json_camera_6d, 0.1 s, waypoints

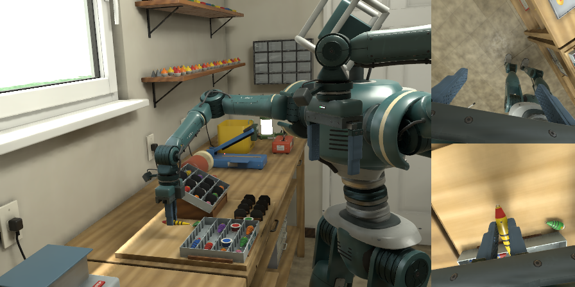R -137 239 1374, 5 98 21, 30 -22 93, 16. L 225 33 848, 5 97 22, -39 -18 90, 110. Base. Camera 603, -5 -97 -22
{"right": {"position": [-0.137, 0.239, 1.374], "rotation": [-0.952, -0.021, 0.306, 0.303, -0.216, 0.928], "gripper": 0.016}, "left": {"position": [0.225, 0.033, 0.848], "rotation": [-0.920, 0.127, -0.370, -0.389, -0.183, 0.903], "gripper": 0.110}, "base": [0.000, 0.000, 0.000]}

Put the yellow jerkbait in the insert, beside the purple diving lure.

{"right": {"position": [-0.103, 0.235, 1.384], "rotation": [-0.705, -0.115, 0.700, 0.708, -0.183, 0.682], "gripper": 0.000}, "left": {"position": [0.225, 0.033, 0.848], "rotation": [-0.920, 0.127, -0.370, -0.389, -0.183, 0.903], "gripper": 0.110}, "base": [0.000, 0.000, 0.000]}
